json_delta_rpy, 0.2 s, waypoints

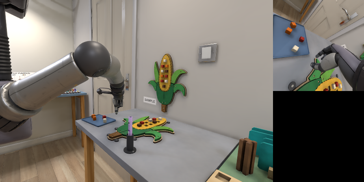R 503 -43 72, 0 0 -100, 64 76 0, 11, tips 13 22 104, 13 57 106, 5 36 62, -9 34 55. Base. Camera 99 -676 286, 65 75 -13, 76 -65 2

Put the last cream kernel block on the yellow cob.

{"arm": {"position": {"x": -38.4, "y": 37.3, "z": -9.3}, "rotation": {"roll": 0.1, "pitch": 0.0, "yaw": 11.2}, "thumb": {"thumb_x": 0.2, "thumb_y": 0.0, "thumb_z": 0.0}, "index": {"index_x": 0.2, "index_y": -0.7, "index_z": -0.7}, "middle": {"middle_x": 0.0, "middle_y": 0.1, "middle_z": 0.2}, "ring": {"ring_x": 0.0, "ring_y": 0.2, "ring_z": -0.5}}}
